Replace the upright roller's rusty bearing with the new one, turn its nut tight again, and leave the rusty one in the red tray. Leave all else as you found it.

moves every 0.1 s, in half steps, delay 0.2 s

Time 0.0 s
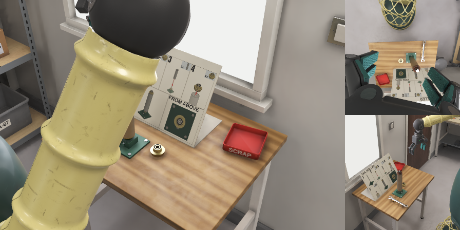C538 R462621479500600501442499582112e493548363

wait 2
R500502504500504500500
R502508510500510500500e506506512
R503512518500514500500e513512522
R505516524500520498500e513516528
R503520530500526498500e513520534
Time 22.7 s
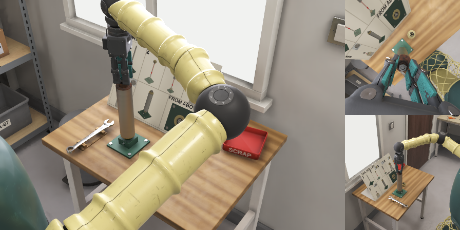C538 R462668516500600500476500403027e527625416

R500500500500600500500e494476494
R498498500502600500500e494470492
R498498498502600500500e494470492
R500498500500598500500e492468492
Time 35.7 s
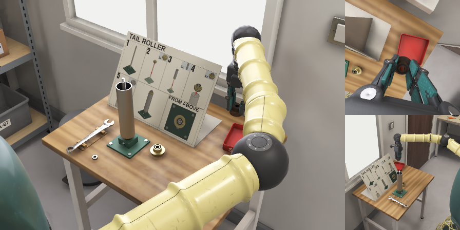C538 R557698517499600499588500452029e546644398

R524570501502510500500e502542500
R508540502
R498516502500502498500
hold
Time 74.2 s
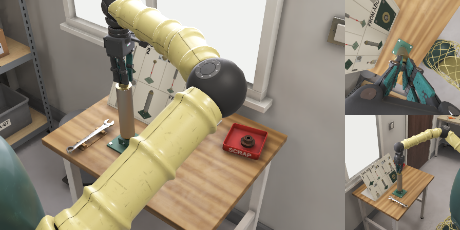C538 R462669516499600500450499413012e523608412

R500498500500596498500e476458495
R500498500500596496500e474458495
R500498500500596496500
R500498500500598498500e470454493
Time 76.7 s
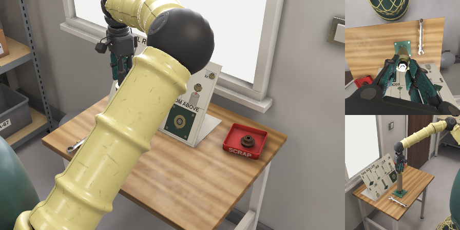C538 R462668516500600500448500586027e505582408

R500466500500500500540e498492492
R498450500500500500540e498488490
R500436500500500500540e494482488
R500428500500500500540e489478486
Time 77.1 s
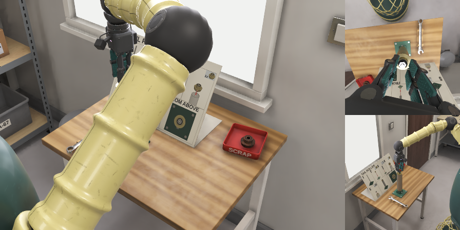C538 R462664516500600500449500586030e504580407

R500430500500500500540e488480488
R500444500e490484490
R500464500e492490494
R500480500e496494498
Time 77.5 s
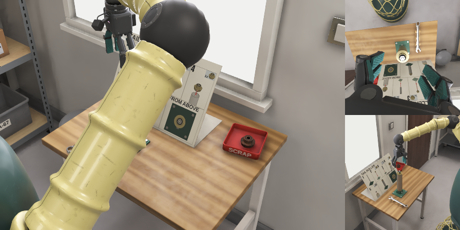C538 R462649516500600500449500586106e502576404

R498492500
hold
hold
hold
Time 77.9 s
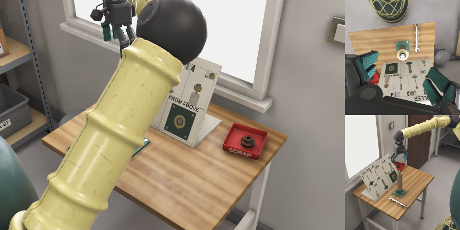C538 R462644516500600500449500586112e501574403

hold
hold
hold
hold
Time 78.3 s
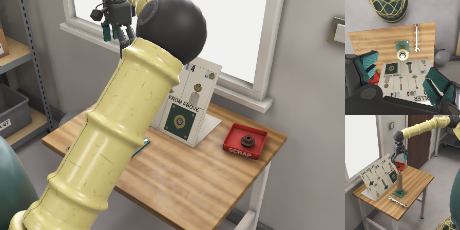C538 R462644516500600500449500586112e501574403

R500500500
hold
hold
hold
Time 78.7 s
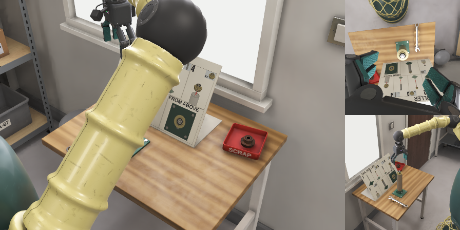C538 R462644516500600500449500586112e501574403

done
